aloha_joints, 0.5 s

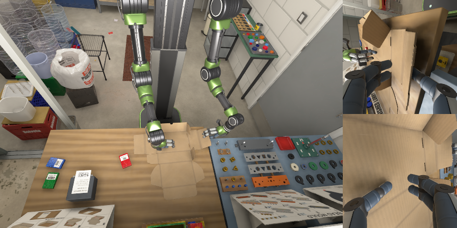R joints -11 17 59 3 -83 -80, 509 -32 832, -11 67 -74, 8 74 66, 28, tips 0 -23 145, 12 23 147, -12 23 147. L joints 21 6 73 14 -82 -114, 465 228 849, 3 -81 -59, 4 59 -81, 31, tips 0 24 145, 12 -23 147, -12 -24 147. Torso joints 767. Base. Camera 927 -197 1853, -54 17 -82, 13 98 12
[0.370, 0.099, 1.277, 0.248, -1.426, -1.984, 0.24, 0.000, 0.024, 0.145, 0.012, -0.023, 0.147, -0.012, -0.024, 0.147, -0.197, 0.295, 1.033, 0.060, -1.455, -1.393, 0.22, 0.000, -0.023, 0.145, 0.012, 0.023, 0.147, -0.012, 0.023, 0.147, 0.767, 0.000, 0.000, 0.000]

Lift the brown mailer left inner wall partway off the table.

[0.361, 0.088, 1.326, 0.247, -1.460, -1.966, 0.24, 0.000, 0.024, 0.145, 0.012, -0.023, 0.147, -0.012, -0.024, 0.147, -0.197, 0.304, 0.990, 0.061, -1.424, -1.395, 0.49, 0.000, -0.057, 0.147, 0.012, 0.023, 0.146, -0.012, 0.023, 0.146, 0.766, 0.000, 0.000, 0.000]
